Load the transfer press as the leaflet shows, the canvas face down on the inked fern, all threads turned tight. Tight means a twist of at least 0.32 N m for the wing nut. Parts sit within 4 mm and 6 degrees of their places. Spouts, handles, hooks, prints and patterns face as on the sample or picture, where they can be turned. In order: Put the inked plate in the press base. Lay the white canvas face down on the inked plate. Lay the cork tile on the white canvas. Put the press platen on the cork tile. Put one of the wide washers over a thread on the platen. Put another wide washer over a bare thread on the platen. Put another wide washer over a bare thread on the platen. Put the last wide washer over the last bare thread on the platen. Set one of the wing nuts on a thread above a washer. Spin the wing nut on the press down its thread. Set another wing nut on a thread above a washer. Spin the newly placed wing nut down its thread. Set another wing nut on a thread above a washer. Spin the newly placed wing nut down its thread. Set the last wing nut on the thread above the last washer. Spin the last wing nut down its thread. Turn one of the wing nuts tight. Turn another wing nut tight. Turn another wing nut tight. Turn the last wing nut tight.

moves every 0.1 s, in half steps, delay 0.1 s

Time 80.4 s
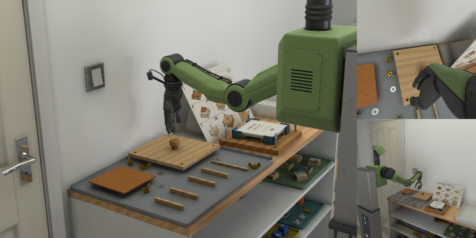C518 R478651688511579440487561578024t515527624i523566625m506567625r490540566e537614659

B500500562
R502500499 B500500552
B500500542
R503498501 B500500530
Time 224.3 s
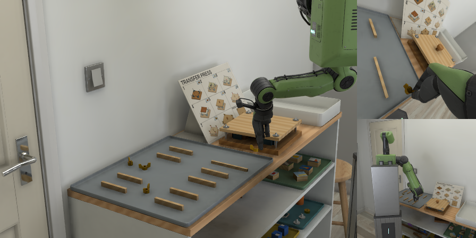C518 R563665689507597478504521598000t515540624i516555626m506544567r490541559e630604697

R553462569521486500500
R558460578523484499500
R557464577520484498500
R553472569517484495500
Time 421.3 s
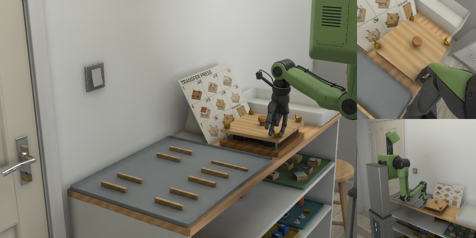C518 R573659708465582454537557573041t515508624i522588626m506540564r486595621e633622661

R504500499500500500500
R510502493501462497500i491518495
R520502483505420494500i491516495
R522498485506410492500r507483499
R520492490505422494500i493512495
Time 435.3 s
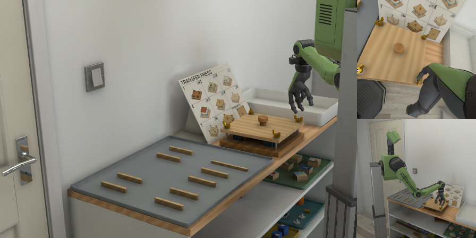C518 R612651747530582452458557571046t515508624i520598623m506540564r487592621e636609689

hold
hold
hold
hold
Ri501498502
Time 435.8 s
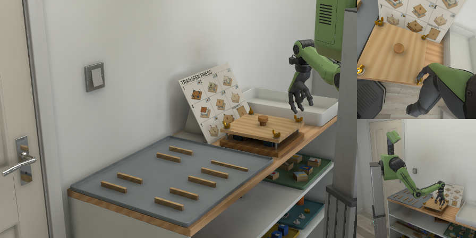C518 R612651747530582452458557571046t515508624i520598623m506540564r487592621e636609689

hold
hold
hold
hold
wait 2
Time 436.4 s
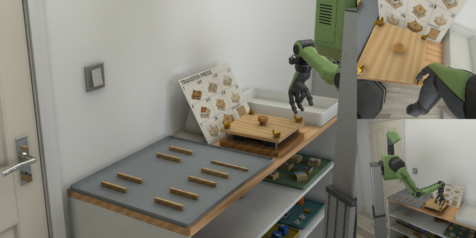C518 R612651747530582452458557571045t515508624i521596625m506540564r487592621e636609689

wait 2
R500514500497498499500
R500528500
R498532501497504499500
R496530499498514501500
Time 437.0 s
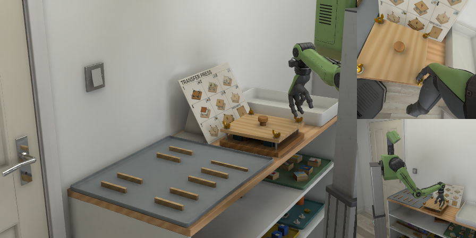C518 R612655747530581450459558570045t515508624i521596625m506540564r487592621e636609689

R492524500498526501500
R489518499498536501500
R487510500500544500500
R486506502501552502500
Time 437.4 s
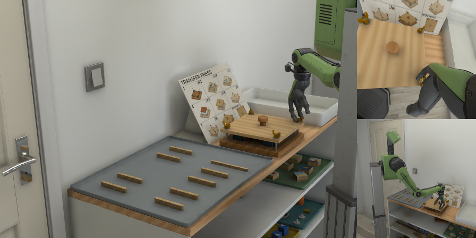C518 R610659747517581443477559577045t515508624i521596625m506540564r487592621e636609689

R482502503501560502500
R483500505501562502500
R487498504498548501500r500500501
R492500502498532501500
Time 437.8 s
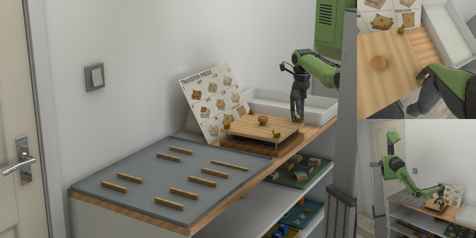C518 R605659748491580441510560580045t515508624i521595626m506540564r487594621e635609689

R495500504500524500500r501499501
R495500504500522500500i499502499r502498501
R495500504500522500500i498505499r503496501
R495500504500524500500i497508498r503494501
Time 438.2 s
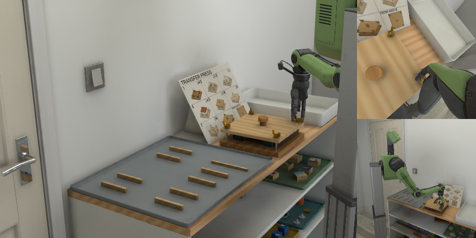C518 R604659749483580443521560577043t515508624i522592626m506540564r487595622e635609689

R495502504500524500500i495512497r504491500
R495502504500522500500i493515496r504488500
R497502503500516500500i491517495r505486500
Rr506483500
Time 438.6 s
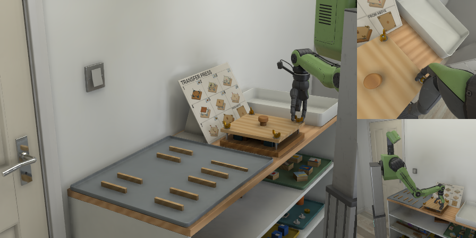C518 R603659749475580446531559574043t515508624i522592626m506540564r486598621e635609688

Rr507482500
Ri491517495
hold
hold
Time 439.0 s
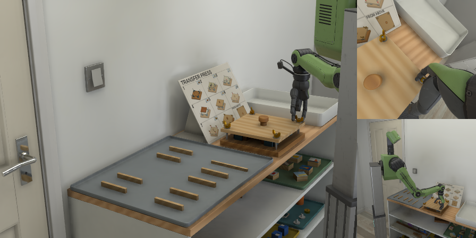C518 R603659749475580446531559574043t515508624i522592627m506540564r486597621e635609688

R496502501i491515495
Ri491513496
Ri491511496
Ri491510496
Ri491509496
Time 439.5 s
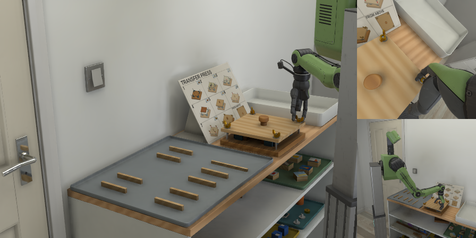C518 R604659750475581446531559574042t515508624i522590626m506540564r486596621e636609689

Ri491511496
Ri491515496
R497502497500494500500i491518496
R502502493500470500500
R508502491500448500500i491518495
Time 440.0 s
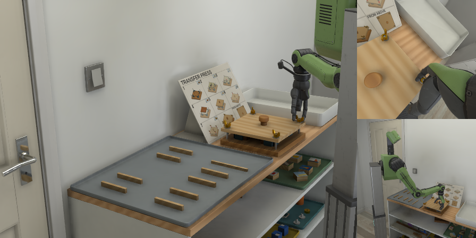C518 R604659749481581444524559577044t515508624i520594626m506540564r486596621e636610688

R510502491499440498500i492516495r507484500
R510500493497438499500i495513495
R510496493499434498500i499508496r505487499
R511488495499434498500i503506497r504487499
